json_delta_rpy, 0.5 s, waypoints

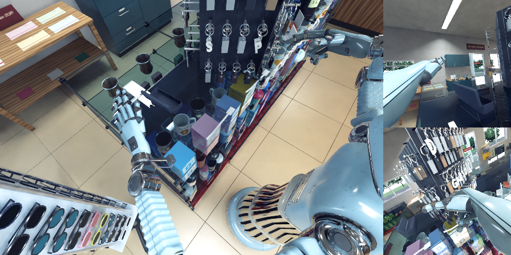R 351 -262 1020, 40 78 -47, 86 -50 -9, 84, tips 76 60 112, 26 167 122, 7 154 127, -9 58 71, -17 59 100. L 664 201 900, 27 -70 -66, -85 15 -51, 54, tips 58 -140 61, 29 -204 87, 5 -218 91, -19 -206 87, -44 -175 76. Camera 301 339 1428, 35 -34 -87, -76 -64 -5

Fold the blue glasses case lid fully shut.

{"right": {"position": {"x": -0.3, "y": 0.0, "z": -0.1}, "rotation": {"roll": 0.0, "pitch": 0.0, "yaw": 0.1}, "thumb": {"thumb_x": 0.1, "thumb_y": -0.2, "thumb_z": -0.1}, "index": {"index_x": -0.2, "index_y": 0.0, "index_z": 0.1}, "middle": {"middle_x": 0.0, "middle_y": -0.2, "middle_z": 0.0}, "ring": {"ring_x": -0.1, "ring_y": 0.3, "ring_z": 1.7}, "little": {"little_x": 2.5, "little_y": -2.6, "little_z": -7.8}}, "left": {"position": {"x": 3.7, "y": -26.2, "z": -44.4}, "rotation": {"roll": 27.7, "pitch": -10.1, "yaw": -18.9}, "grip": 0.51, "thumb": {"thumb_x": -1.0, "thumb_y": -0.1, "thumb_z": 0.0}, "index": {"index_x": -0.1, "index_y": 0.8, "index_z": 0.8}, "middle": {"middle_x": 0.1, "middle_y": 0.7, "middle_z": 0.9}}}
